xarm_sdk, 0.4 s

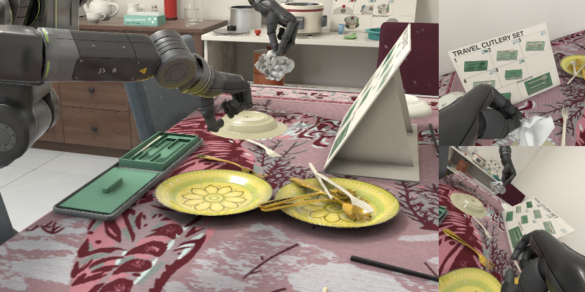R 461 -254 887, 21 27 -94, 58 74 34, 9, tips 18 30 106, 18 64 108, 7 44 74, -10 41 66, -22 39 60. L 580 153 954, -13 -40 -91, -95 30 0, 0, tips 17 -44 125, 26 -52 126, 6 -41 122, -10 -43 56, -22 -42 51. Base. Camera 479 -1302 1197, -3 95 -32, 100 3 -1
right.set_servo_cartesian([460.6, -253.7, 887.5, 159.9, -0.1, 142.2])
right.set_gripper_position(75)
right.move_thumb(17.8, 30.2, 106.3)
right.move_index(17.9, 63.8, 108.2)
right.move_middle(6.7, 43.7, 73.9)
right.move_ring(-10.2, 40.5, 66.3)
right.move_little(-21.6, 39.1, 59.6)
left.set_servo_cartesian([580.0, 152.9, 954.0, -180.0, -25.1, -107.6])
left.set_gripper_position(0)
left.move_thumb(17.1, -43.7, 124.7)
left.move_index(26.5, -52.0, 126.3)
left.move_middle(5.9, -41.4, 122.2)
left.move_ring(-10.0, -43.1, 55.9)
left.move_little(-21.7, -41.9, 51.2)
base.move(0.0, 0.0, 0.0)

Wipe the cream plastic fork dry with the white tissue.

right.set_servo_cartesian([460.4, -253.7, 887.6, 159.9, -0.1, 142.2])
right.set_gripper_position(73)
right.move_thumb(18.1, 30.1, 105.5)
right.move_index(17.9, 63.8, 108.1)
right.move_middle(6.7, 43.7, 73.4)
right.move_ring(-10.3, 40.5, 66.5)
right.move_little(-21.4, 39.2, 59.6)
left.set_servo_cartesian([544.4, 144.9, 924.3, -170.8, -19.5, -120.6])
left.move_thumb(17.2, -60.8, 117.8)
left.move_index(20.9, -39.8, 122.2)
left.move_middle(5.2, -38.8, 120.4)
left.move_ring(-10.1, -43.2, 55.6)
left.move_little(-21.9, -41.8, 51.6)
base.move(0.0, -0.1, 0.0)
